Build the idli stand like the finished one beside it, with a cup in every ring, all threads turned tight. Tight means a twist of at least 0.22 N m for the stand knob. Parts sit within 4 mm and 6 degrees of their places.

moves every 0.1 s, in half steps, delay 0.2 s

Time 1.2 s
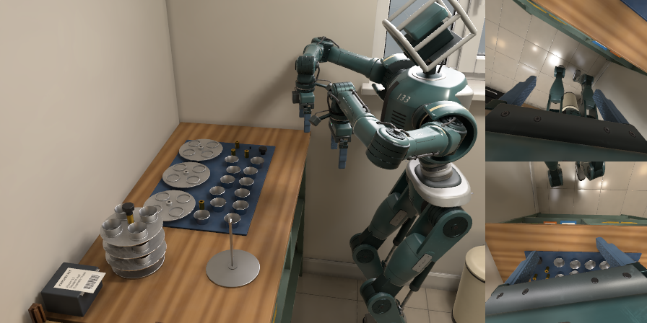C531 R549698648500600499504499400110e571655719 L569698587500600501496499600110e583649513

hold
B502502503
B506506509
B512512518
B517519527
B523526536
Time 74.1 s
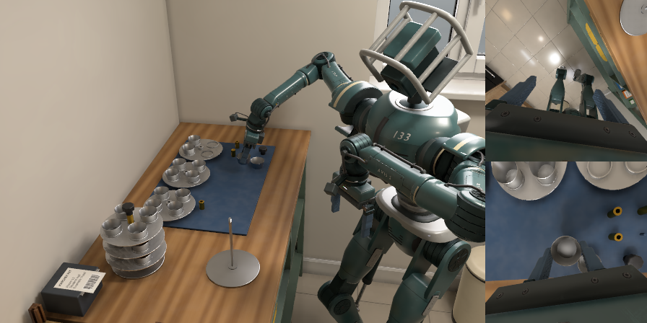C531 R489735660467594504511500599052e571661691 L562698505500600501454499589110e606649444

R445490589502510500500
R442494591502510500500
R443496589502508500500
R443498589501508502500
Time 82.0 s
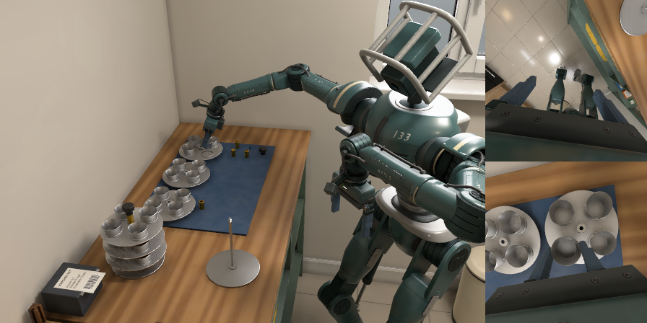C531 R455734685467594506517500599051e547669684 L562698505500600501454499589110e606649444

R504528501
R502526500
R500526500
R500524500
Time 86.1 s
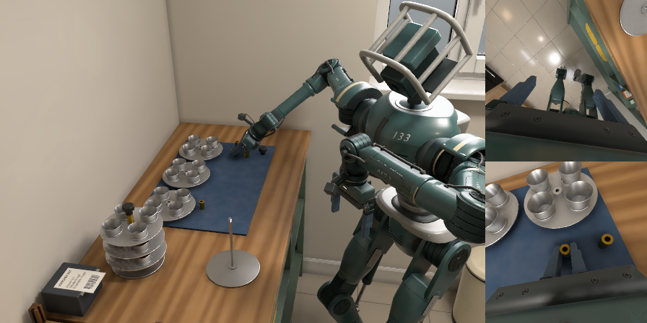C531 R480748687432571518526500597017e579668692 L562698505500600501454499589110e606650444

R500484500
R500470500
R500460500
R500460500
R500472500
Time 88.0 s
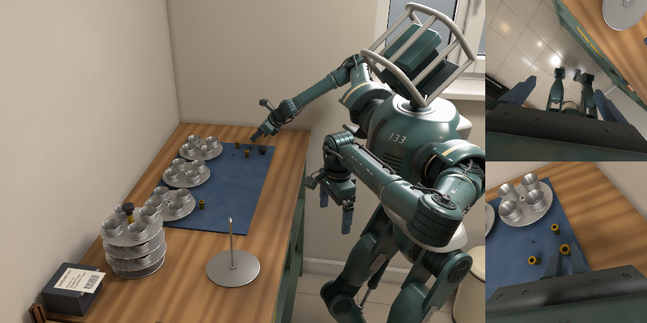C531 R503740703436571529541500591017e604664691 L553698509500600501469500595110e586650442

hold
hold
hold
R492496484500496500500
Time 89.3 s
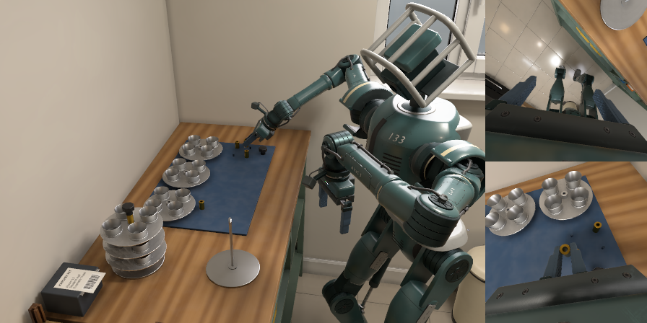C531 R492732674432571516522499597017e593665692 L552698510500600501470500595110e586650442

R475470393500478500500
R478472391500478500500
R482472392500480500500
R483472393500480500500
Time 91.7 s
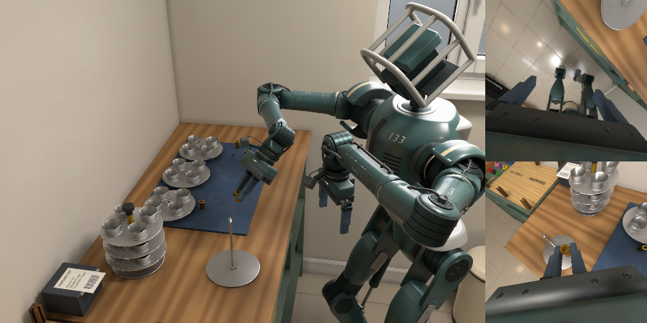C531 R489702540440571464448500586017e517667635 L552699510500600501470500595110e586650442

R500498477
R502500492500500500500
R500500500
hold
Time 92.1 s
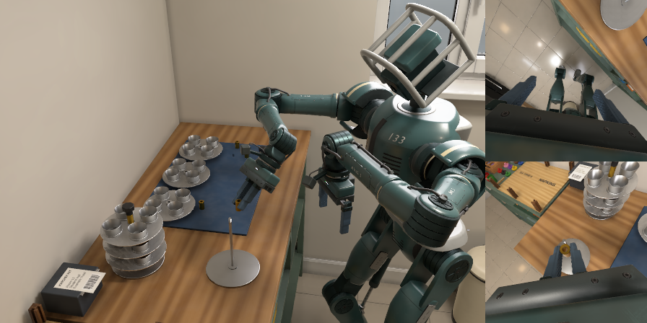C531 R490701529440570462446500584017e515667625 L552698510500600501470500595110e586650442

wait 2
R491500494
R483502487
R478504482
R478506482
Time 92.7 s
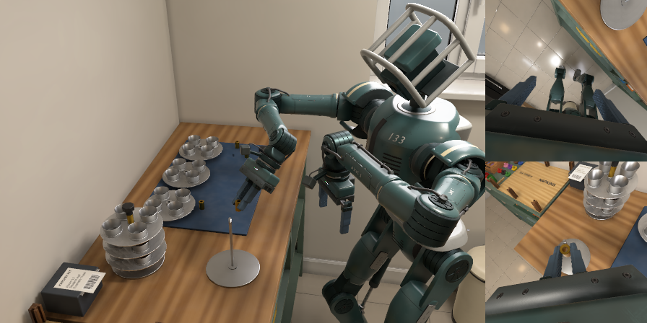C531 R489701529440571462446500584017e515667625 L552698510500600501470500595110e586650442

R477508484
R483510485
R490512491
R497516497500500502500
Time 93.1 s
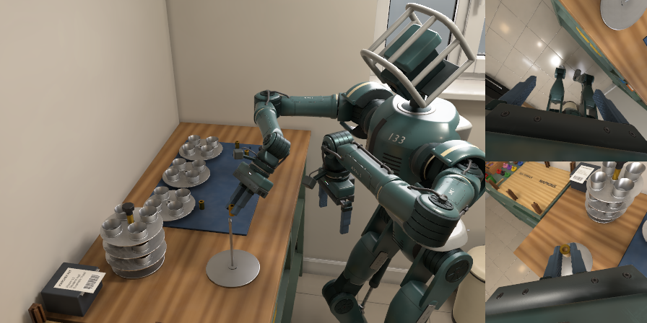C531 R484702525441571462446500584017e515668621 L552698510500600501470500595110e586650442

R501516502496500507500
R503520503493500511500
R504520501494500509500
R502520500
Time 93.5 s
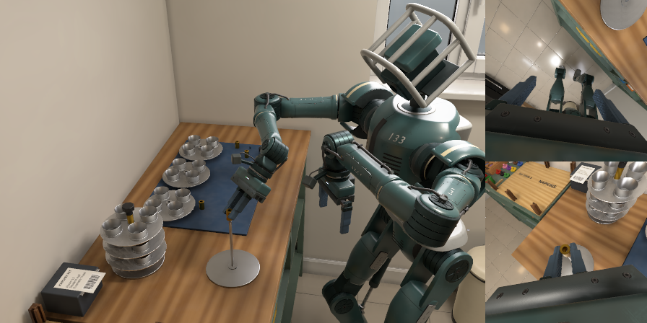C531 R483705524439569461446500584017e515670621 L553698510500600501470499595110e586650442

R502514500
hold
hold
R502512500503500495500
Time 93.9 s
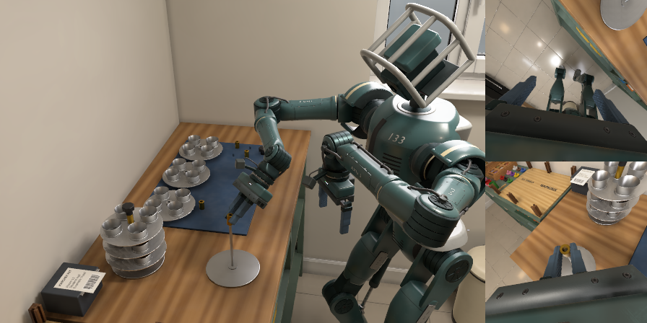C531 R483709524436565459446500584017e515673622 L552698510500600501470499595110e586650442

R500524500506500491500e500498494
R500534500506500491500e500504494
R500540500504500493500e500512492
R500558500e501524496
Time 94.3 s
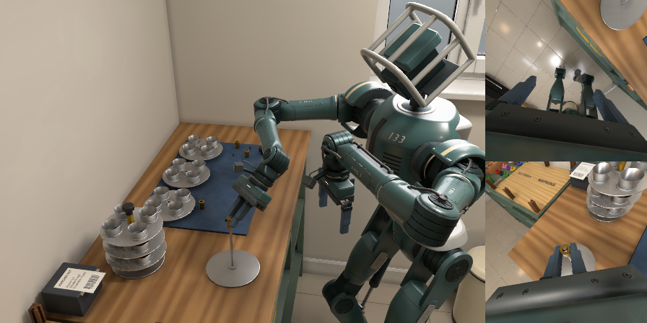C531 R483712524439569461446500584017e515673621 L552698510500600501470499595110e586649442

R500568500
R502578500
R502580500
R502580500
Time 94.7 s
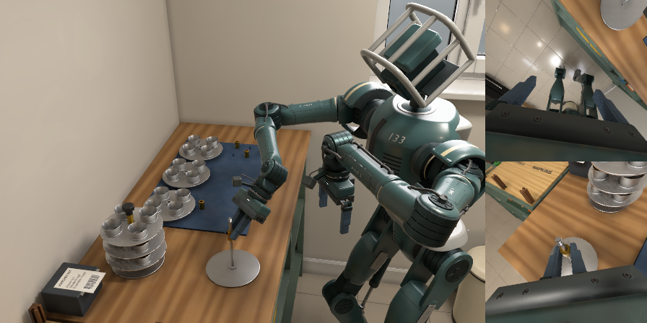C531 R483724524440571462446500584017e515678620 L552698510500600501470499595110e586650442

R502576500
R502564500
R502552500e505522495
R502536500
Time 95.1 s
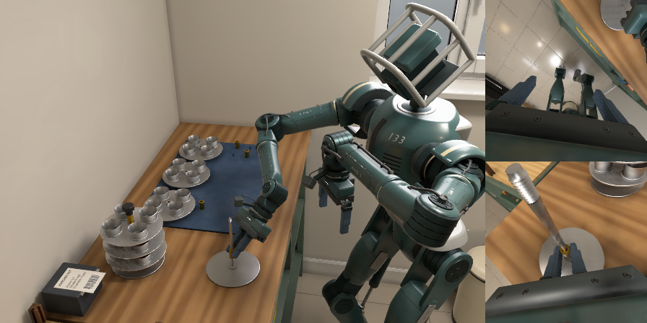C531 R483742524440570462447500585017e517689619 L552698510500600501470499595110e586650442

R502524500502498500510
hold
R500502500500500500500
hold
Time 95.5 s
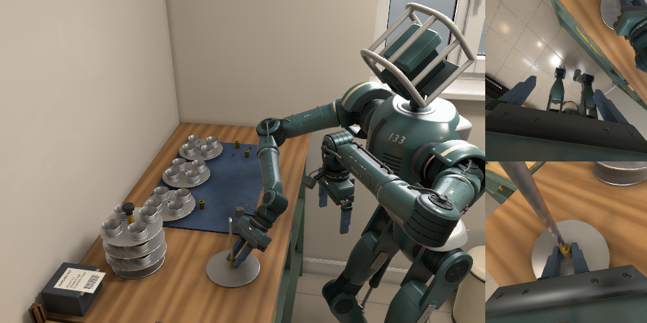C531 R483748524440571462446499584027e518691618 L552698510500600501470500595110e586650442

R500498502
R509486506
R519474513
R529464517
R532460522
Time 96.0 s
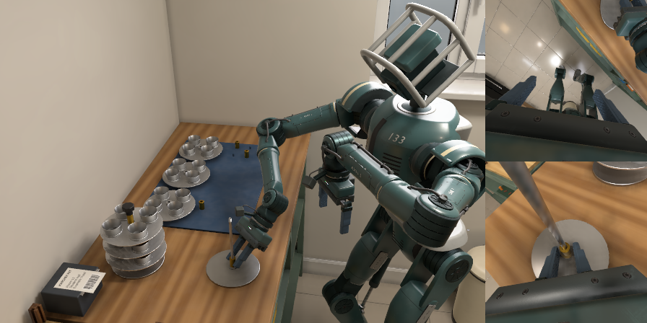C531 R484747524440571462446500584027e518691619 L552698510500600501470499595110e586650442

R518464533
R497470547500500498500
R470474561e506472559
R451478572e510466568
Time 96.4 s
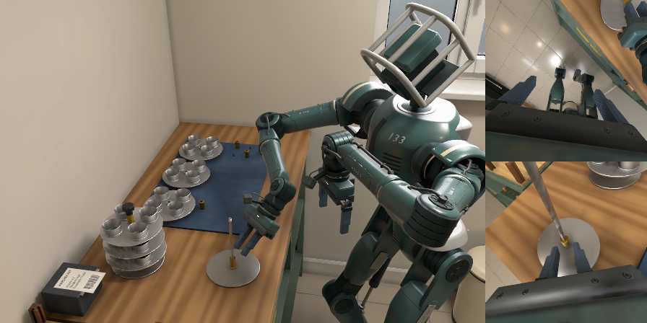C531 R489739529440570462446500584027e517688624 L552698510500600501470499595110e586650442

R438484582502500499500
R434488582
R430490582
R429492579
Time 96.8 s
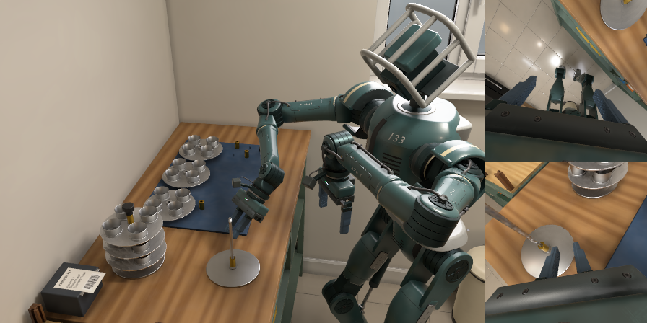C531 R478734546441571462446500584027e520681642 L552699510500600501470499595110e586650442

R426494581500500498500e521478549
R429496579e516478535
R426498581e515480531
R425498578
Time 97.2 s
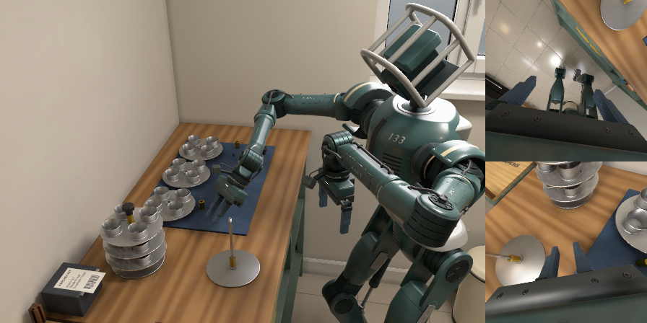C531 R465733560442572462446500584027e523678650 L552698510500600501470499595110e586650442

R425500576502500499500
R425502578
R425504578
R428506575
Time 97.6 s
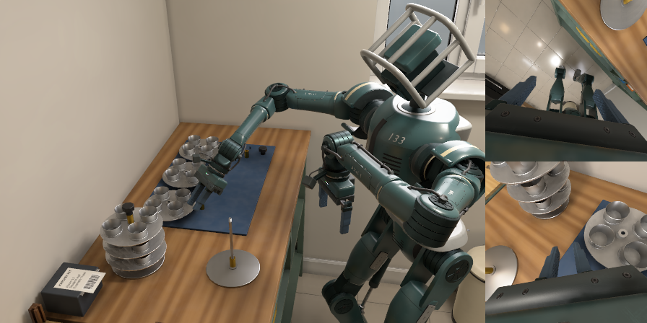C531 R449732576442572463446500584027e526675655 L552698510500600501470499595110e586650442

R434508566500500498500
R442510558
R456514543
R473516526502500500500
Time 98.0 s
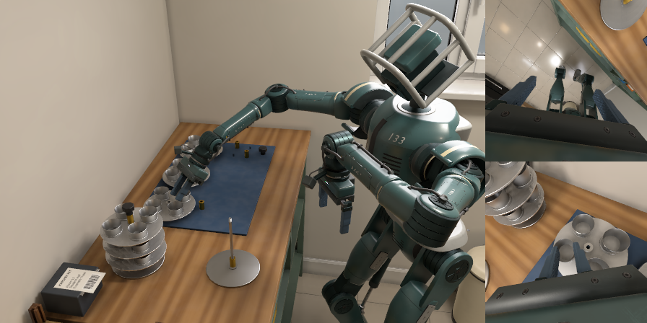C531 R434733592443573463446500584027e526676654 L552698510500600501470499595110e586650442

R487510511
hold
hold
hold
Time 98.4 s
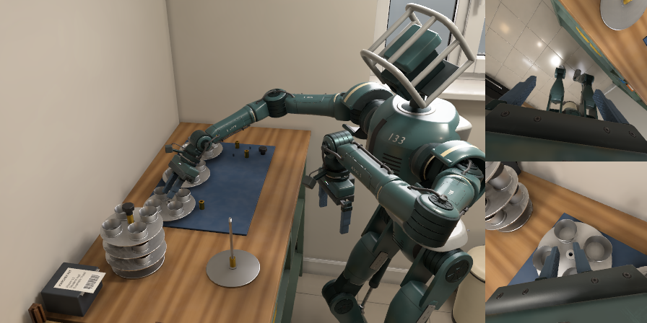C531 R427736598443573463446500584027e524679651 L552698510500600501470499595110e586650442

hold
R499512504
R499524506
R499532504
R500530502
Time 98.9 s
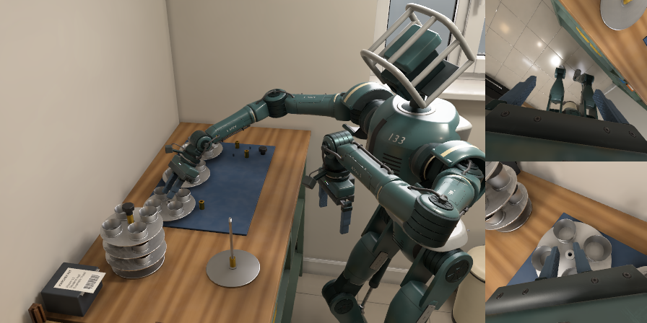C531 R427738599443573463446500584027e524680651 L552698510500600501470499595110e586650442

R500528500
R500524500
R500516500
hold
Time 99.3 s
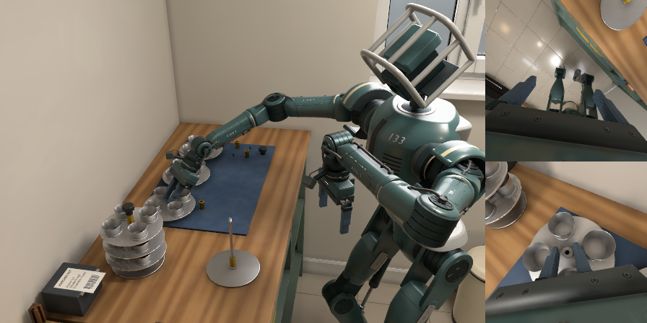C531 R427743599443573463446500584027e524683650 L552698510500600501470499595110e586650442

hold
R502500500500500500473
hold
hold
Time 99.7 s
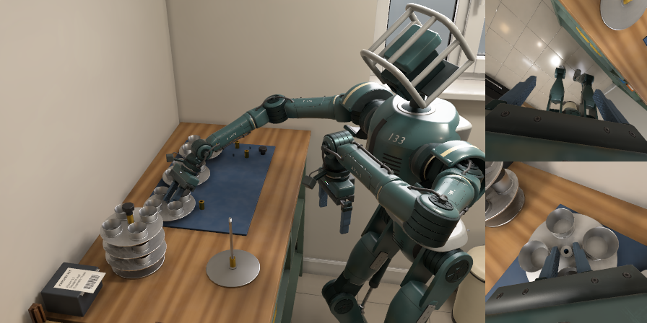C531 R426745599443573463446500584027e524684649 L552698510500600501470499595110e586650442

hold
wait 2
R500482500
R500462500
R499434498
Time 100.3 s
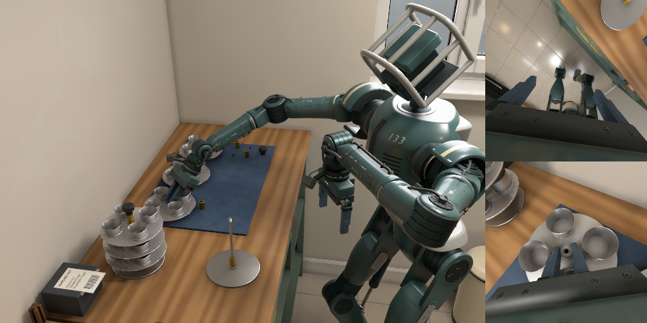C531 R427745599443573463446500584022e524683650 L552698510500600501470499595110e586650442

R501418496
R508406484e502452515
R517398473
R532404456
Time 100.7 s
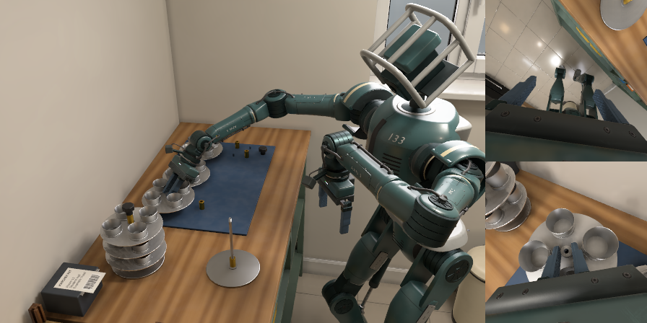C531 R427734599443574463446500584022e524679652 L552698510500600501470500595110e586650442

R541416444
R548430432
R554442423
R560454416
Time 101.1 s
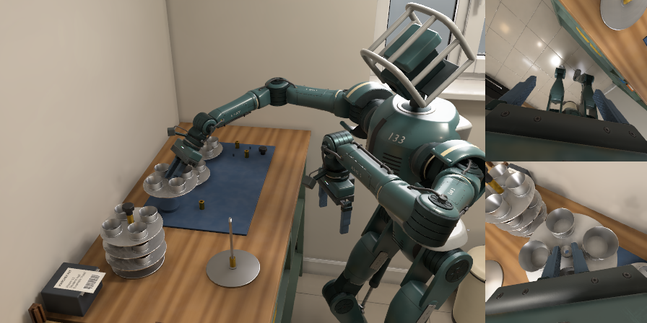C531 R434713589443573464446500584022e526667655 L552699510500600501470500595110e586650442

R563462413e490476481
R565472413e488474474
R565478411
R565482411
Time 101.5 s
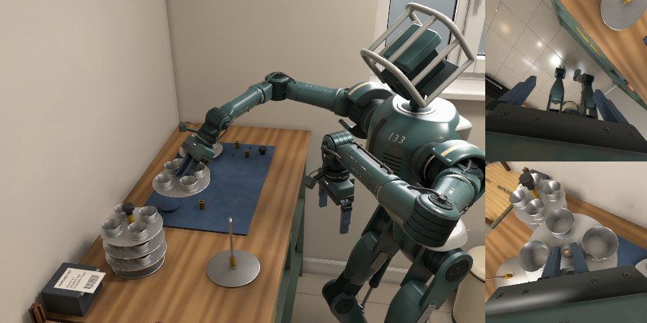C531 R447704572443574464446500584022e524662651 L552698510500600501470500595110e586650442

R565486411
R566490409
R566492409498500501500e480484441
R566494409
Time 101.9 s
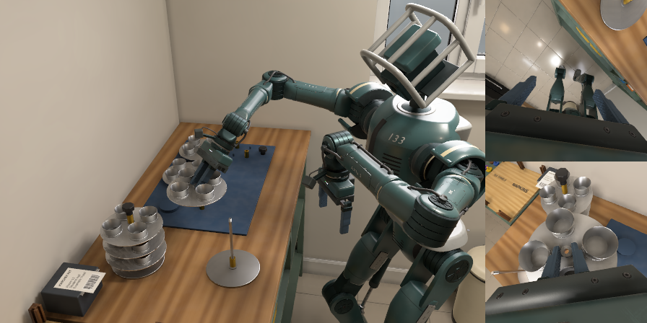C531 R460702556443574464446500584022e521660645 L552698510500600501470500595110e586650442

R567496412
R561498420
R552500431
R540500446
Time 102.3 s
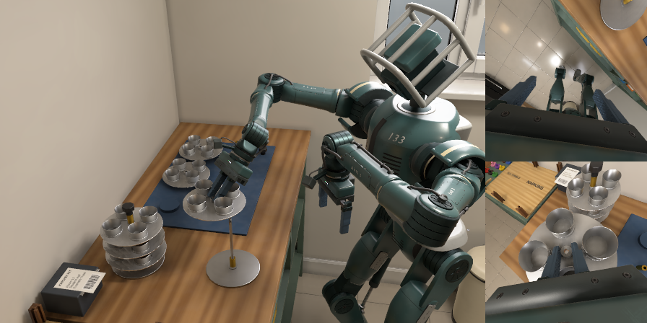C531 R475701535443573463446500584022e517657628 L552698510500600501470500595110e586650442

R528500462e497490462
R515498481
hold
hold
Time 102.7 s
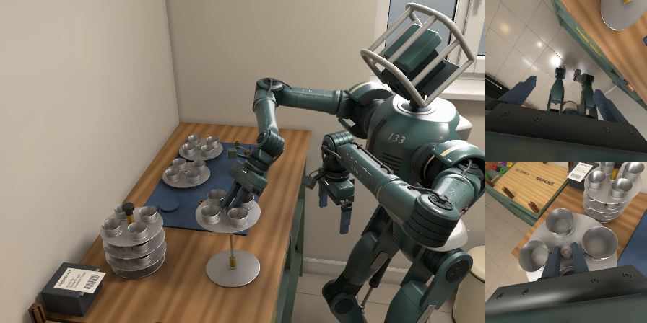C531 R483701525443573463446500584022e516657621 L552698510500600501470500595110e586650442

hold
hold
R501502496
R500508494
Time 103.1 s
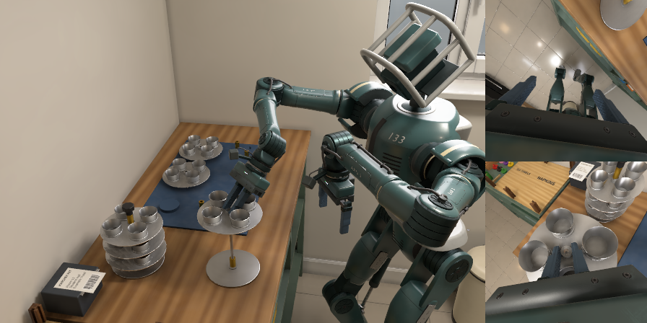C531 R483701525443573463446500584022e516656620 L552698510500600501470500595110e586650442

R500514494
R500514498500500502500
R503514503496502507500
R505516503493500513500
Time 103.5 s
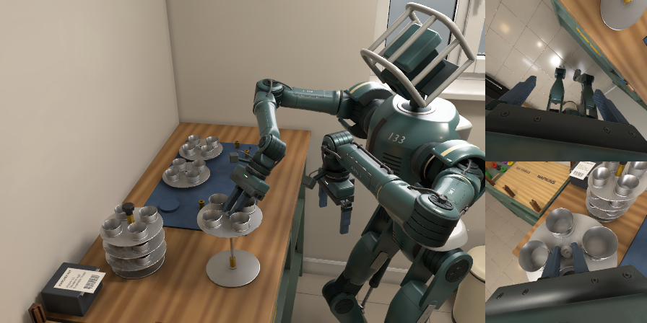C531 R483704524443573463446500584022e516657619 L552699510500600501470499595110e586650442

R504520501
R504520501
R504512501500500500500
hold
